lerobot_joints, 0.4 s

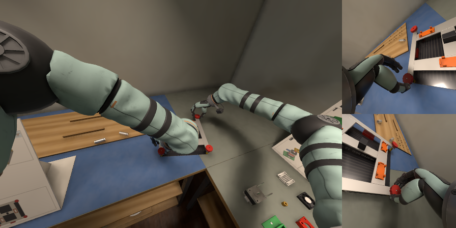R joints 75 68 -65 76 126 -60 -20, 628 -287 46, 0 0 -100, 63 77 0, 24, tips 12 21 105, 21 57 105, 5 58 105. L joints 136 13 -113 99 120 -88 169, 448 -53 69, 0 1 -100, -81 -59 0, 41, tips 13 -13 104, 20 -66 105, 6 -67 105. Torso joints 181. Base. Head -12 30. Camera 192 -22 483, 72 -18 -67, -20 -98 4
{"right_j1.pos": 75.5, "right_j2.pos": 68.1, "right_j3.pos": -64.9, "right_j4.pos": 75.5, "right_j5.pos": 125.5, "right_j6.pos": -59.8, "right_j7.pos": -19.5, "right_grip.pos": 29, "right_thumb_x.pos": 12.1, "right_thumb_y.pos": 21.1, "right_thumb_z.pos": 104.5, "right_index_x.pos": 20.5, "right_index_y.pos": 56.9, "right_index_z.pos": 105.2, "right_middle_x.pos": 5.3, "right_middle_y.pos": 57.7, "right_middle_z.pos": 105.3, "left_j1.pos": 136.1, "left_j2.pos": 12.8, "left_j3.pos": -113.0, "left_j4.pos": 98.7, "left_j5.pos": 119.8, "left_j6.pos": -87.9, "left_j7.pos": 168.5, "left_grip.pos": 51, "left_thumb_x.pos": 13.0, "left_thumb_y.pos": -12.9, "left_thumb_z.pos": 104.1, "left_index_x.pos": 19.9, "left_index_y.pos": -66.4, "left_index_z.pos": 105.4, "left_middle_x.pos": 5.6, "left_middle_y.pos": -66.7, "left_middle_z.pos": 105.1, "t1.pos": 181.0, "forward.pos": 0.0, "left.pos": 0.0, "turn_left.pos": 0.0, "pan.pos": -12.1, "tilt.pos": 30.0}

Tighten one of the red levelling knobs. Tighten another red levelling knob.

{"right_j1.pos": 75.5, "right_j2.pos": 68.1, "right_j3.pos": -64.9, "right_j4.pos": 75.7, "right_j5.pos": 125.5, "right_j6.pos": -59.8, "right_j7.pos": -19.4, "right_grip.pos": 11, "right_thumb_x.pos": 13.9, "right_thumb_y.pos": 36.7, "right_thumb_z.pos": 100.4, "right_index_x.pos": 19.3, "right_index_y.pos": 47.7, "right_index_z.pos": 103.4, "right_middle_x.pos": 5.1, "right_middle_y.pos": 49.9, "right_middle_z.pos": 103.3, "left_j1.pos": 135.2, "left_j2.pos": 11.9, "left_j3.pos": -113.7, "left_j4.pos": 98.7, "left_j5.pos": 118.6, "left_j6.pos": -87.2, "left_j7.pos": 169.4, "left_grip.pos": 51, "left_thumb_x.pos": 13.1, "left_thumb_y.pos": -12.7, "left_thumb_z.pos": 104.1, "left_index_x.pos": 19.9, "left_index_y.pos": -66.5, "left_index_z.pos": 105.3, "left_middle_x.pos": 5.6, "left_middle_y.pos": -66.8, "left_middle_z.pos": 105.1, "t1.pos": 181.0, "forward.pos": 0.0, "left.pos": 0.0, "turn_left.pos": 0.0, "pan.pos": -12.1, "tilt.pos": 30.0}
